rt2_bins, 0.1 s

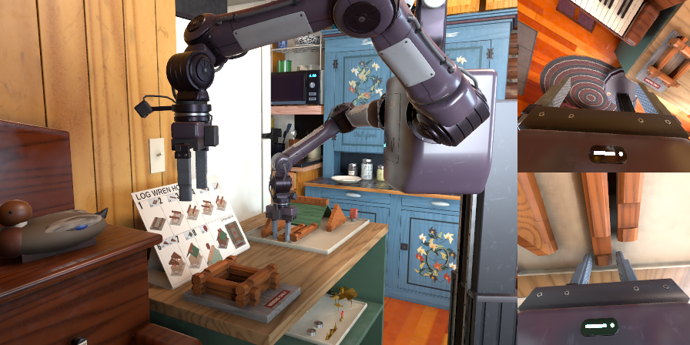R 422 -485 28, 0 0 -100, -90 43 0, 40. L 553 306 362, 0 0 -100, 0 -100 0, 110. Base. Camera 367 1043 499, 9 -99 -14, -100 -9 -1

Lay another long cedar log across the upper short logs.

0 128 128 128 128 128 128 162 128 128 128 128 128 128 0 128 128 128
